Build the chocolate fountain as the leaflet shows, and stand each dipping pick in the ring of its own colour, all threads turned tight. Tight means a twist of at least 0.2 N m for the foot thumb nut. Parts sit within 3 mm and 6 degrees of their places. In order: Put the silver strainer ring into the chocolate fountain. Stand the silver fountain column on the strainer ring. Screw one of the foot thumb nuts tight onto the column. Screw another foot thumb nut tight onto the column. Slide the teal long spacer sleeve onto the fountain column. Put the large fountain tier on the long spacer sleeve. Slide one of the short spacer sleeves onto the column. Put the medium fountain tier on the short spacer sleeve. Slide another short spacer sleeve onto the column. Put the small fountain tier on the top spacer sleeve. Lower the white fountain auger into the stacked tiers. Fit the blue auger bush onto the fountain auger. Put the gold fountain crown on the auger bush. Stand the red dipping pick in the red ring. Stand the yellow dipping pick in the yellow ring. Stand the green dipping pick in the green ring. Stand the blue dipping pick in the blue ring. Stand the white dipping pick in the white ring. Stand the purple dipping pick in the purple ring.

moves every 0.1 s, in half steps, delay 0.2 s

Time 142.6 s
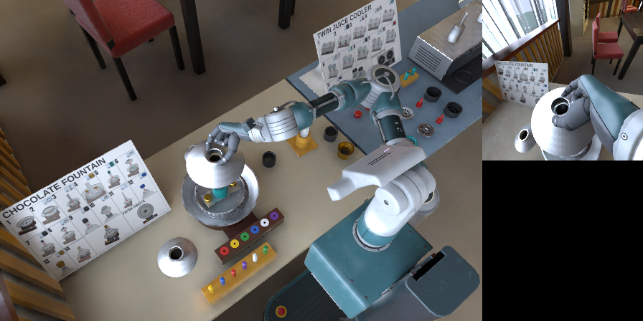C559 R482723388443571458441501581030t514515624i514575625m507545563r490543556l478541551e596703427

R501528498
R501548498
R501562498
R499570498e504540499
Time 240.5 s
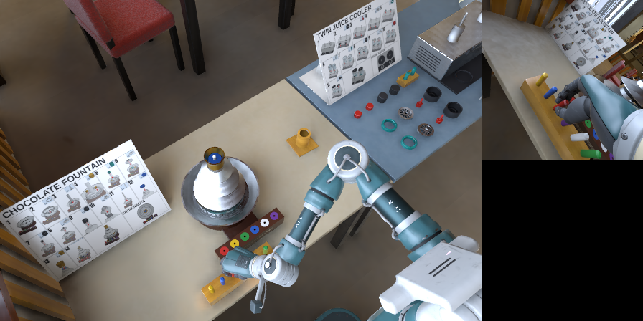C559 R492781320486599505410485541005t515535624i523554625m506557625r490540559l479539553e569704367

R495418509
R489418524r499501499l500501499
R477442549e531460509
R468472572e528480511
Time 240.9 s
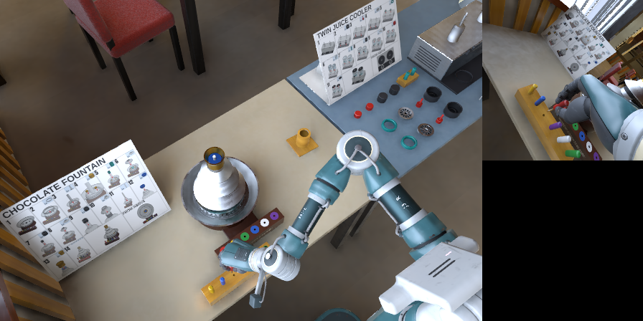C559 R491764322486599505410485541005t515535624i523554625m506557625r490541557l479541552e573692369

R468514572r500502499
R474542557500502500500
R486554533t500512496i499494498m500494497
R494544513t500511496i499495498
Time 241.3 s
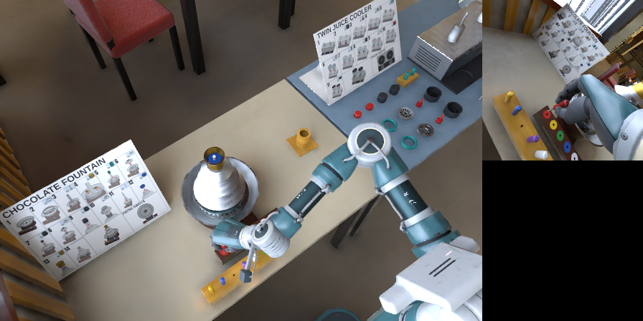C559 R486763335487599505410486541005t515535624i523554625m506557625r490543556l478541551e577690370

R500524500
hold
R499500498t501511497
hold
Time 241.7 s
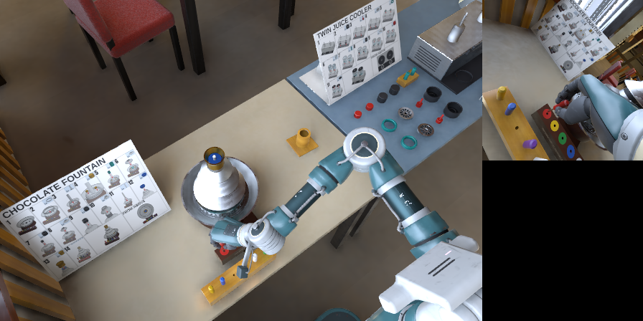C559 R484770338487599505410486542005t515535624i523553625m506557625r490543556l478541551e577697372

hold
R500502500503500497500
R499504502504500495500
R498506501504500495500
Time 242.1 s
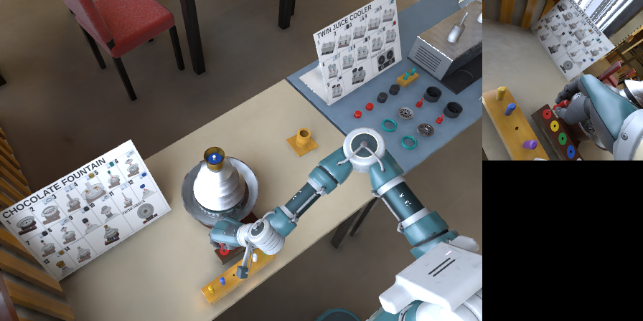C559 R484771338487599506410486542005t515535624i523553625m506557625r490543556l478541551e576697371

R498510499504500495500e488494492
R501512498
R501510498
R501512498
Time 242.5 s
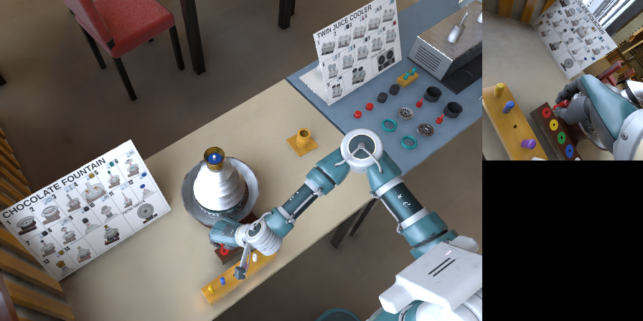C559 R484772339491599508410488541005t515535624i523553625m506557625r490543556l478541551e575696370

R501512498
R501500498t501513495m500493497
R501498498t501514495i499495498
hold
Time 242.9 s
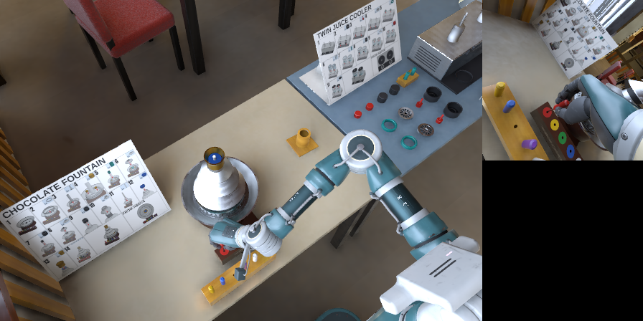C559 R484773339490599508410488541005t515535624i523553625m506557625r490543556l478541551e574697370

hold
hold
hold
R501494498t501510497i499497499m499494497l500501500
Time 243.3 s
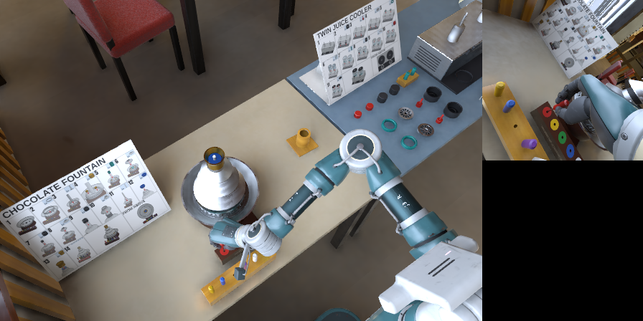C559 R484773339491599508410488541005t515535624i524553625m507557625r490543556l478541551e574697370

R501490498
R499486498
R499486498i499496499
hold
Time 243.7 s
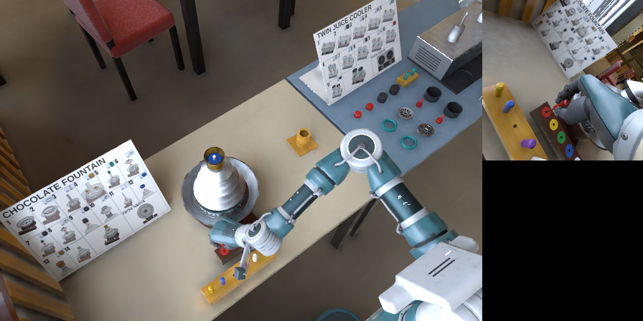C559 R484772339491599508410488541005t515535624i524554625m506557625r490543556l478542551e575696370

hold
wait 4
R501500496
hold
hold
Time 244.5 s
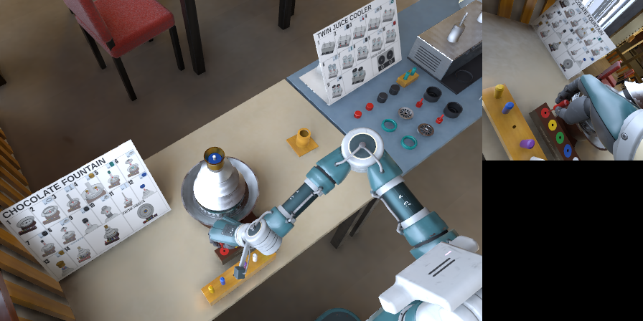C559 R484771339491599508410488541005t515535624i524554625m506557625r490543556l478542551e575695370

hold
R499502498
R499506498501500498500
R501510498
R501512498
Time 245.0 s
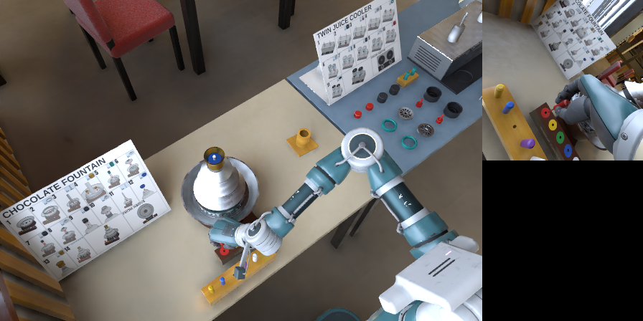C559 R484771339491599508410488541005t515535624i524554625m506557625r490543556l478542551e575695370

R501512498
R501512498
R501512498
R501498498t501512496i499495498m500493497
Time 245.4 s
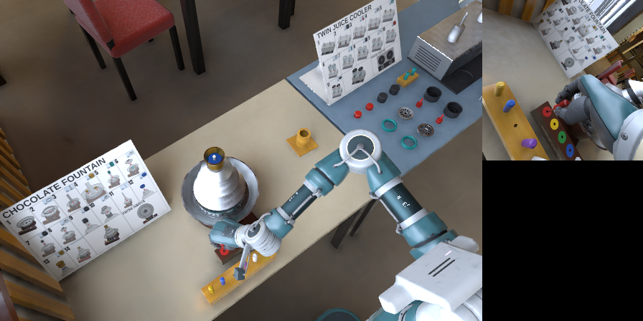C559 R484773339491599508410489541005t515535624i524553625m506557625r490543556l478542551e574697370

R499490498t501510497i499496498m500494497
hold
hold
hold
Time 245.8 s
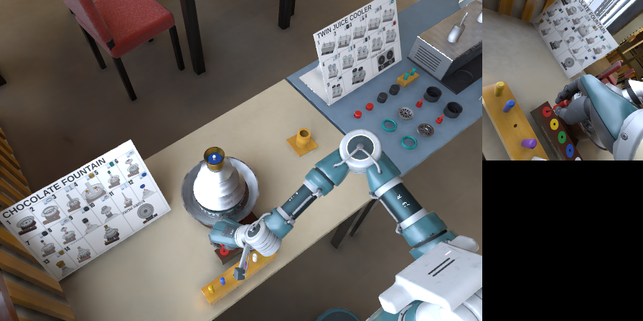C559 R484773339491599508410489541005t515535624i524553625m506557625r490543556l478542551e574697370

hold
R501496498
R501492498
R499488498
R499488498
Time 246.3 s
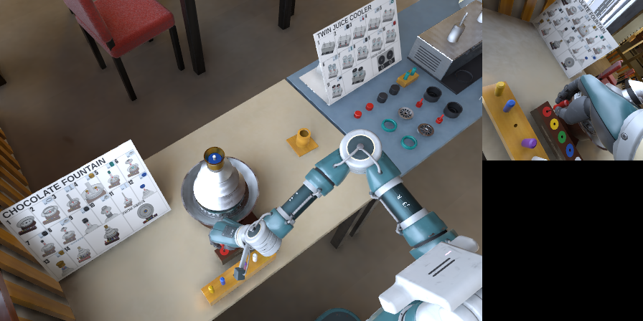C559 R484773339491599508410489541005t515535624i524553625m506557625r490543556l478542551e574697370

hold
hold
hold
R501502498498500499500
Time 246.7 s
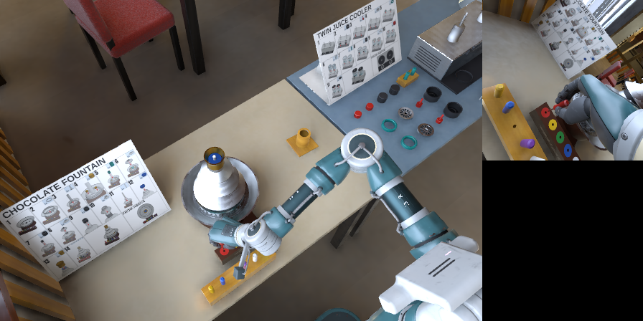C559 R484771339491599508410489541005t515535624i524553625m506557625r490543556l478542551e575696370

R501506498
R501510498497500497500
R501512498
R501512498
R501512498
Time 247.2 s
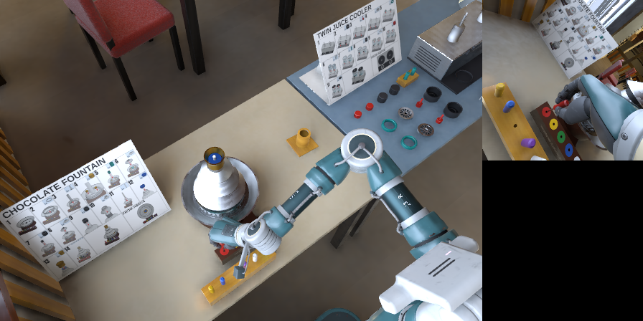C559 R484772339493600506409491541005t515535624i524553625m506557625r490543556l478542551e575697370

R501512498
R499512496
R499512496
R501512498
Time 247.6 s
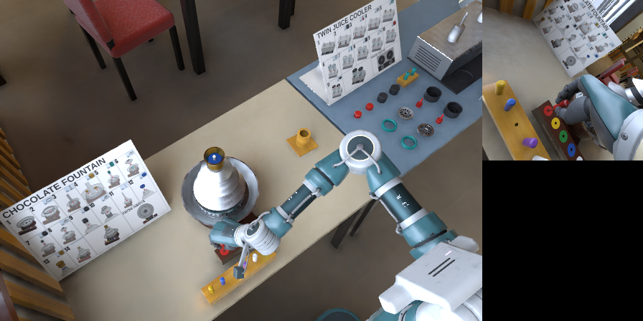C559 R485775339493600506409491541005t515535624i524553625m506557625r490543556l478542551e575698370

R501510498
R501510498
R499512498e498502499
R501512498
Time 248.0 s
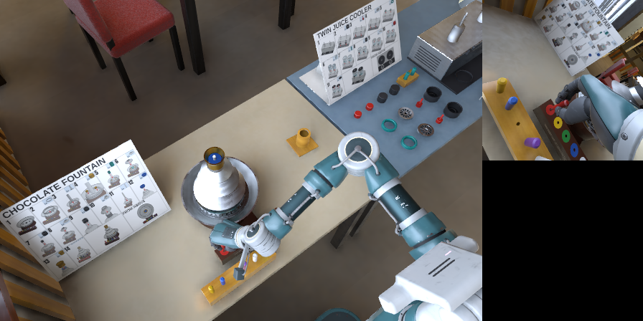C559 R485777339493600506409491541005t515535624i524553625m506557625r490543556l478542551e574701370

R501512498
R501512496
R499512498
R499512498
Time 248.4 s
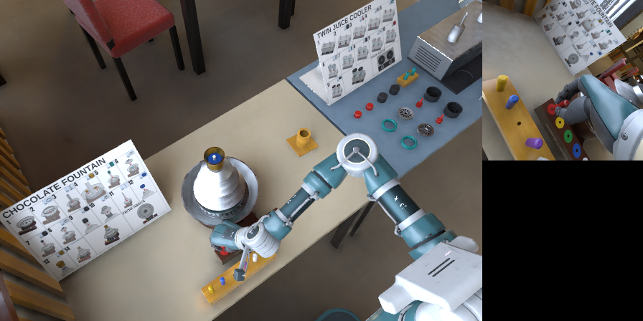C559 R485780339493600506409491541005t515535624i524553625m506557625r490543556l478542551e574702370

R499510498
R501510496
R501510496
R501510498
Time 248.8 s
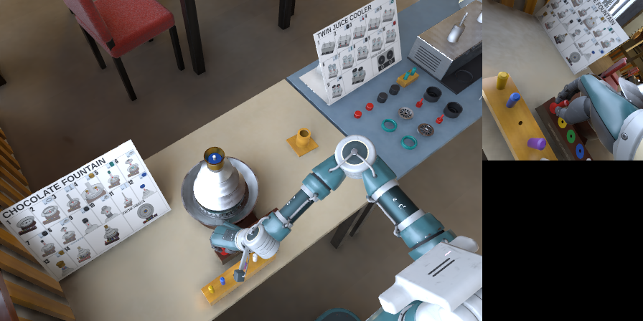C559 R484782339493600506409491541005t515535624i524553625m506557625r490543556l478542551e573704370

hold
Rt501511497
R501500498t501513496i499495498m499493497
hold
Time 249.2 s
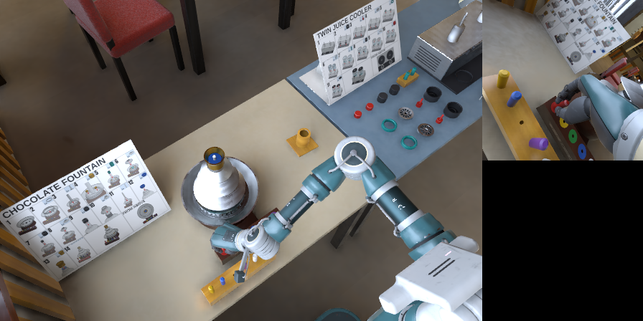C559 R485784339493600506409491541005t515535624i524553625m506557624r490543556l478542551e573704370

hold
hold
hold
hold
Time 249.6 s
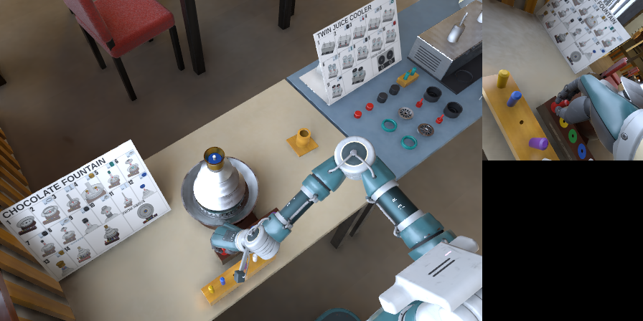C559 R485784339493600506409491541006t515534624i524554625m506558625r490543556l478542551e573704370

Rt500507498i499498499m500496498
Rt500501500i500499500m500499500
Rt500499500i500501500m500501500
Rt500498500i500502500m500502500
Rt500498500i500502500m500502500
Rt500497500i500503500m500503500
Rt500497500i500504500m500503500
Rt500498500i500505500r500499502l500499501
Ri500505500r500498504l500499502
Ri500504500r500496505l501498505
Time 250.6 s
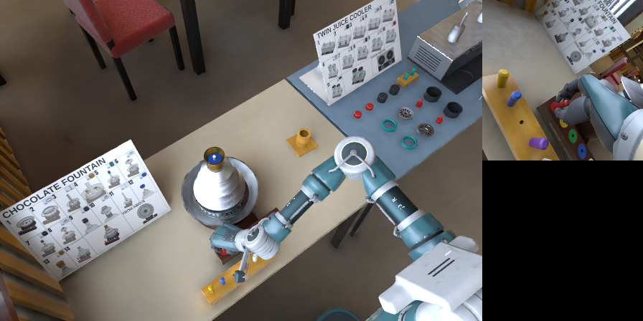C559 R485784339493600506409491541014t515531624i524558625m506562625r490543556l478542551e573704370

R499492498m500501500r500498506l501499503
R499480498r500500504l501498505
R499460498r500501503l500499504
R501440496i500501500r500500502l500499504
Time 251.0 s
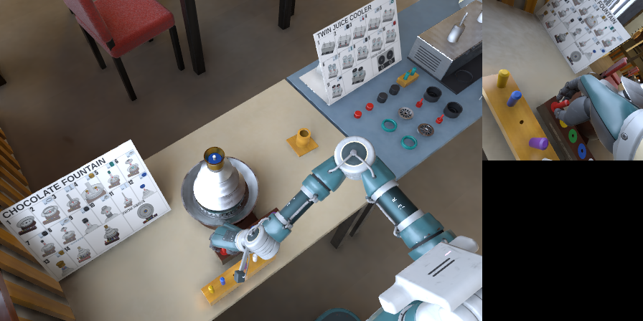C559 R485783339493600506409491541017t515531624i524562625m506563625r490540561l478540555e573704370

R497430489t500495500i500505500m501505500r500500502e503456497
R492430470499500502500r500500502e493454489
R485440445501500504500i500504501
R478454422501500504500
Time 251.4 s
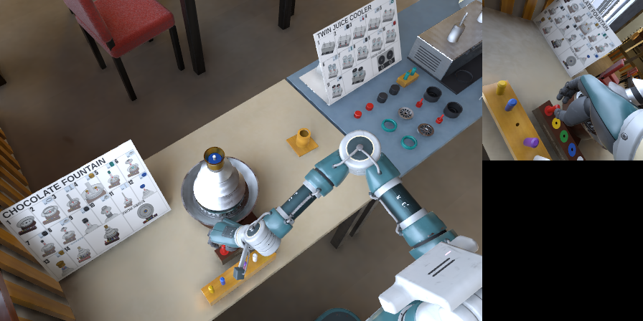C559 R484771338493600506409491541022t515528624i524565625m506566625r490540565l478539559e574695370

R474476408501498504500
R471496401
R475516409499500504500e441540459
R480532427499500504500e456572472
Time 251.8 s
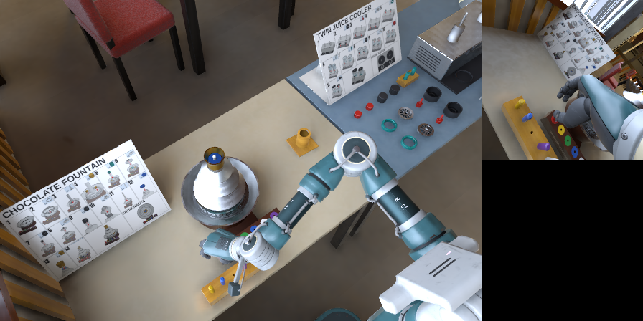C559 R480763322489599506409488541027t515526624i524568626m507568625r490541566l478539560e564694363

R487542452e475590486
R495540475
R499528489501500502500e499562498
R501514496
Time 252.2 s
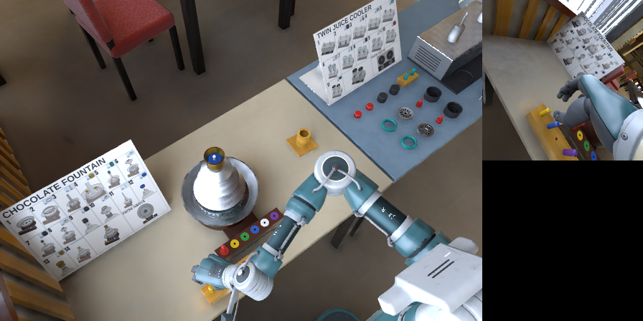C559 R476769309488599506410487541027t515526624i524568626m507568625r490541566l478539560e558705359

hold
hold
hold
R502510499
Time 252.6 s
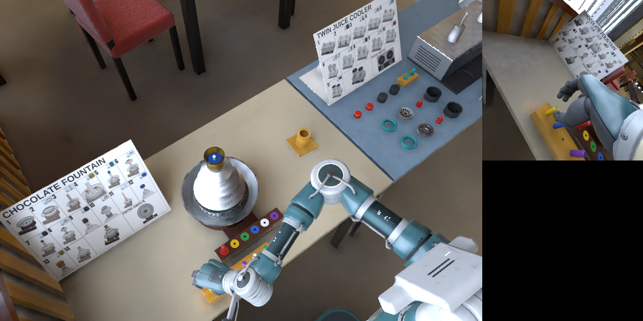C559 R476772308487599506410486541027t515526624i524568626m507568625r490541566l478539560e558713358

R502524499498500499500e506532502
R502536499e510556501
R502542499t500503500i500496499m500498500e511568497
R503538497t500505500i500494499m500496500e508556494
R502532499i500495500e507542496
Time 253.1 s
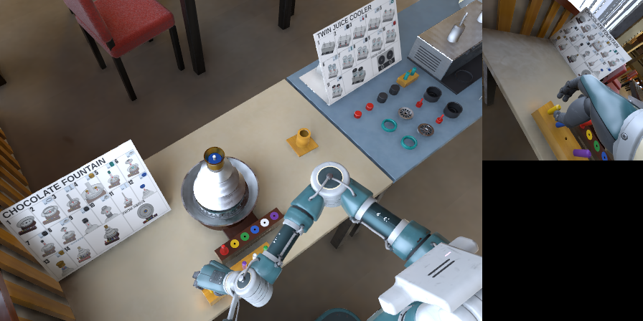C559 R476777308487599505410486541027t515526624i524568626m507568625r490541566l478539560e559719359

R501516498t500504500i500496500m500496500e505524497
R501506498t500504500i500496500m500496500
Ri500495500m500496500
Rt500504500m500496500
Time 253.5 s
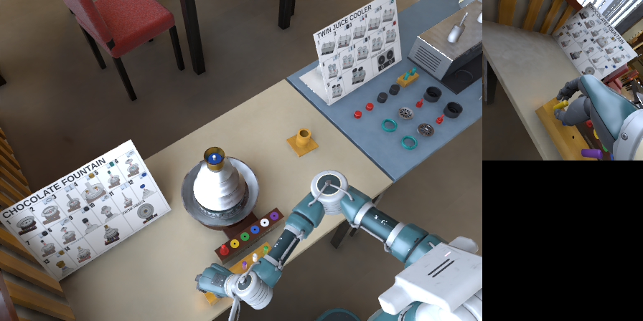C559 R476783308487599505410486541016t515531624i524562625m507564625r490541566l478539560e560728358

Rt500504500i499496500m500496500
Rt500504500i499495500m500496500
Rt500499500i500495500m499500500
Ri500495500
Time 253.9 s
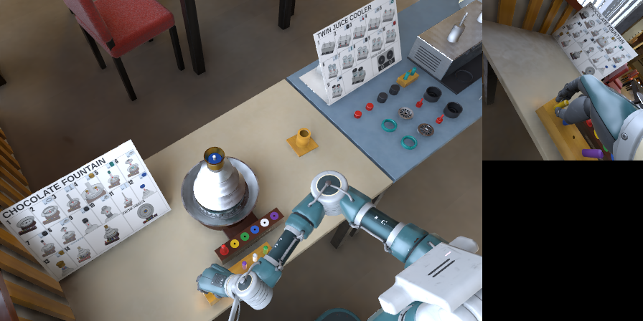C559 R476783308487599505410486541008t515534625i524557625m507560625r490541566l478539560e560728358

Rt500505498i500499499m500497499
Rt501513497i499497498m500494498r500500498l501500498
R501498498t501514496i499497498m500493498r500500497
R501484498m499493497l501501497e504508501
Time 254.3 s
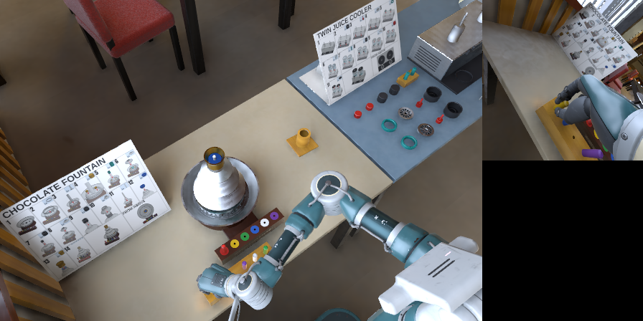C559 R476783308487599505410486541007t515534624i524552625m506560625r490541566l478539560e560728358

R501468498i499496499m499492497r500500497e508514502
R501448498t500510497r500500497l501500497e508514502
R500434500m500491496l500500498
R501418502i499498499r500500497l500500498
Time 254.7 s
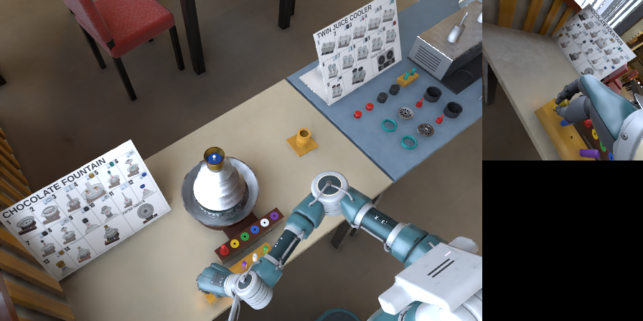C559 R476780308487599505410486541003t516538624i523552624m506560626r490541563l479540557e561729358

R505406510l500500498
R513404527
R522410544r500501497l500501498e531450537
R533430569e551456547
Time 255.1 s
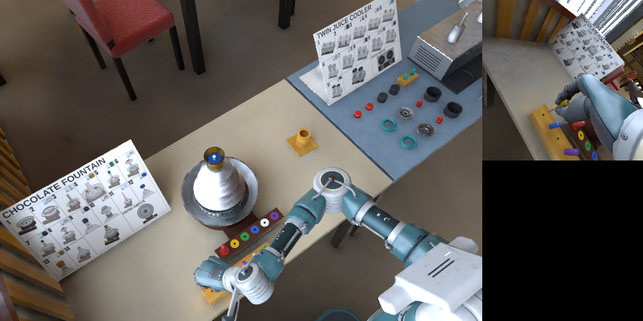C559 R476764309487599505410486541003t516537624i523551624m506559626r490540559l479540554e561725359

R539454583
R545484593
R545510593t499510496i500499499r499501499l500501499e589522546
R541540586e584540534
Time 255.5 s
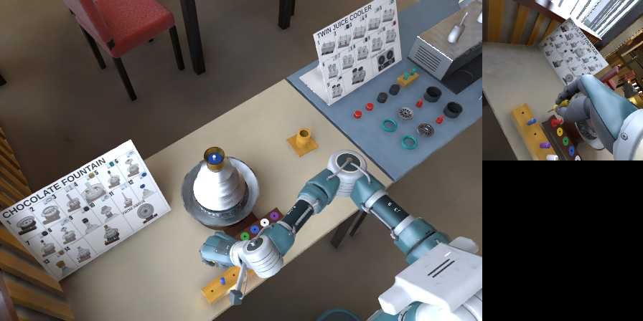C559 R484749325487599505410486541003t516537624i523551624m506559626r490541557l478541552e575717371

R535564571e575546523
R523578549e557544513
R513578527e537542503
R505564510500502500500e520534498
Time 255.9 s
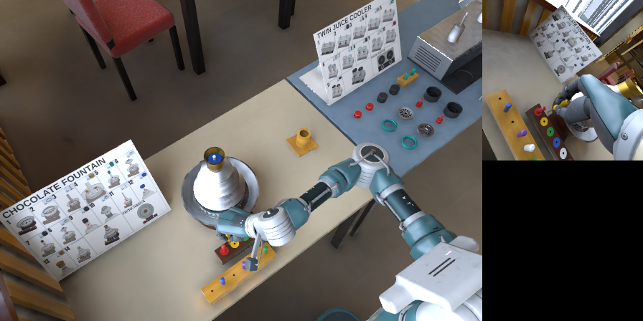C559 R491756340487599505410486541003t516537624i523551624m506559626r490542556l478542551e587723375

R503544503
R500524500t499511496m500490495r500501500
hold
Rt499512496
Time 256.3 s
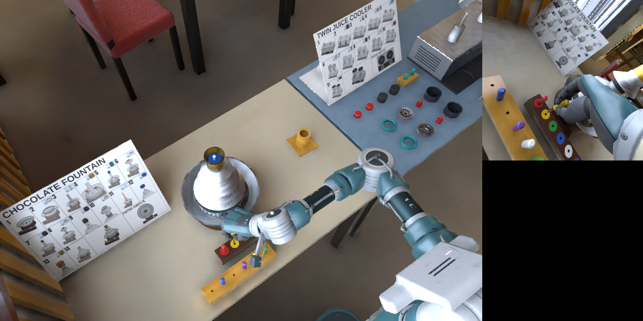C559 R493769344487599505410486542003t516537624i523551624m506559626r490542556l478542551e593730376

hold
Rt498513496m499489495
hold
R501498496502500501500
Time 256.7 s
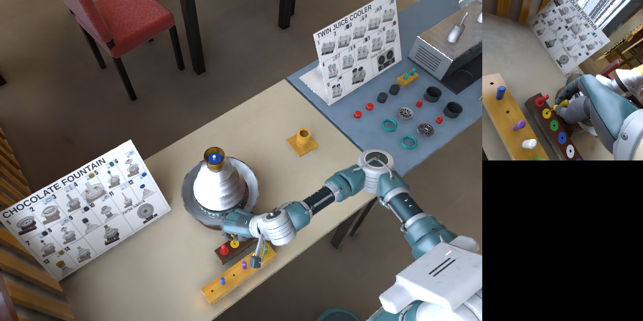C559 R493771345487599505410486542003t516537624i523551624m506559625r490543556l478542551e593730375

R501500496506500500500t499514495
R501502496508500500500m500488494
R500502494508500500500
R500504494506500500500t499515495i499498500
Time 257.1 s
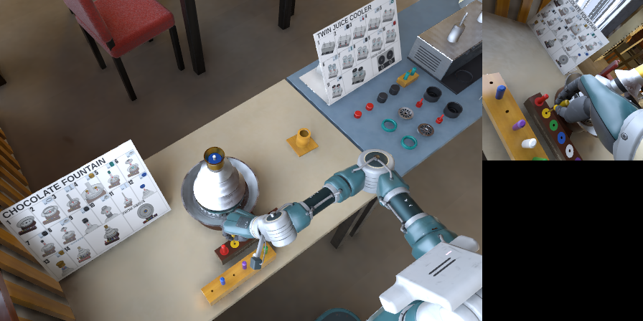C559 R493771344487599508410485541002t516538624i523551624m506559625r490543556l478542551e592730375

R501508496504500499500
R501512498504500499500
R501512498
R499512496
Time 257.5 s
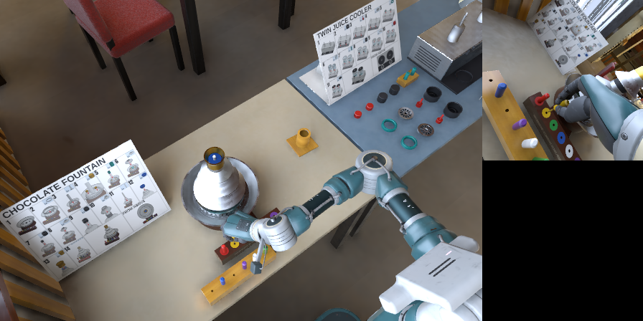C559 R493772344487599511410484541002t515538624i523551624m507559625r490543556l478542551e592731375

R499512498
R501500498
hold
hold
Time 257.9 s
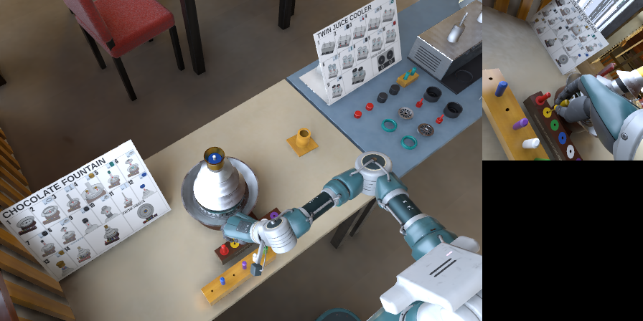C559 R493773344487598513410483541002t515538624i523551624m507559625r490543556l478542551e591732375

hold
hold
R499500498
Rt499515494i500499500m498487494
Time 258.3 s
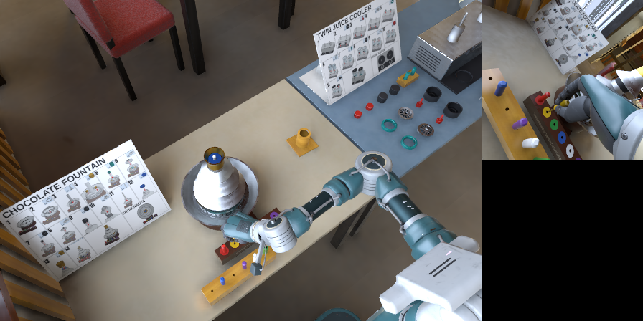C559 R493773344487598512410483541002t515538624i523551624m507559625r490543556l478542551e591732375

R499496498
R501490498
R501486498
R501486498
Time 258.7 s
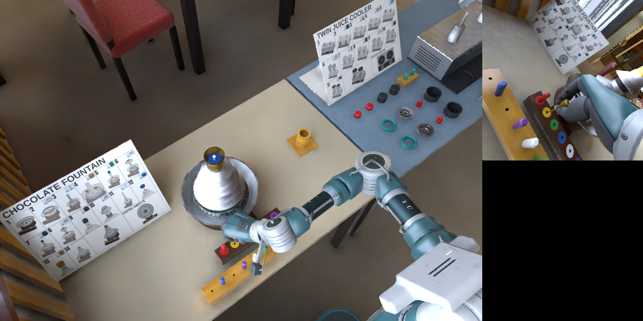C559 R493772344487598512410483541002t516539624i523551625m505559625r490543556l478542551e591731375

hold
R499496498
hold
hold
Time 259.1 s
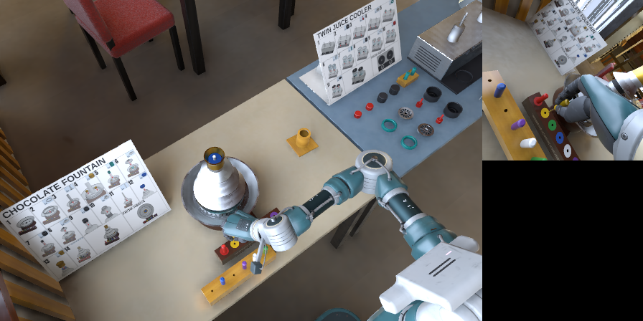C559 R493770344487598512410483541002t516539624i523551625m505559625r490543556l478542551e591731375

hold
R499504498498500499500
R498508499
R498510499496500499500
R500512500t498513495i500499499m501486493
R501512498
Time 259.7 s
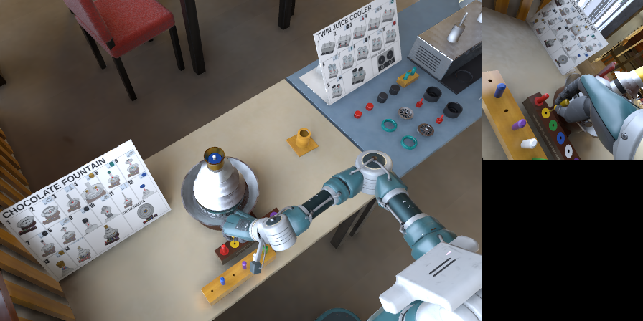C559 R493772344488599511410484541002t516539624i523551625m505559625r490543556l478542551e591731375

R501512498
R499512498m499487494
R499500498
hold
